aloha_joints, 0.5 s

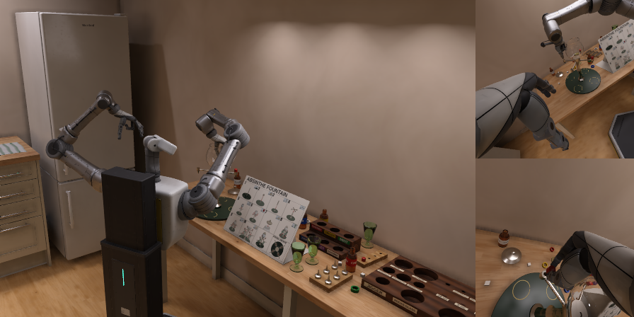R joints 123 33 -95 64 -89 103 -77, 665 -32 1077, 1 0 -100, 57 -82 0, 3, tips 16 37 134, 17 63 135, 7 49 68, -11 47 60. L joints 14 106 51 115 138 -95 27, 343 353 1223, -9 -15 -98, -85 53 0, 99, tips 9 6 133, 26 -109 135, 7 -109 135, -11 -44 72. Torso joints 552. Base. Camera -1350 -1042 1782, 87 39 -30, 42 -91 3
[0.249, 1.850, 0.885, 2.008, 2.406, -1.653, 0.471, 0.96, 0.009, 0.006, 0.133, 0.026, -0.109, 0.135, 0.007, -0.109, 0.135, -0.011, -0.044, 0.072, 2.139, 0.568, -1.657, 1.121, -1.547, 1.792, -1.336, 0.03, 0.016, 0.037, 0.134, 0.017, 0.063, 0.135, 0.007, 0.049, 0.068, -0.011, 0.047, 0.060, 0.552, 0.000, 0.000, 0.000]

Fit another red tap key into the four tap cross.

[0.249, 1.849, 0.885, 2.007, 2.406, -1.653, 0.470, 0.96, 0.009, 0.007, 0.133, 0.026, -0.109, 0.135, 0.007, -0.109, 0.135, -0.011, -0.044, 0.072, 2.142, 0.559, -1.667, 1.125, -1.558, 1.799, -1.334, 0.00, 0.018, 0.068, 0.120, 0.024, 0.029, 0.118, 0.007, 0.049, 0.068, -0.011, 0.047, 0.060, 0.552, 0.000, 0.000, 0.000]
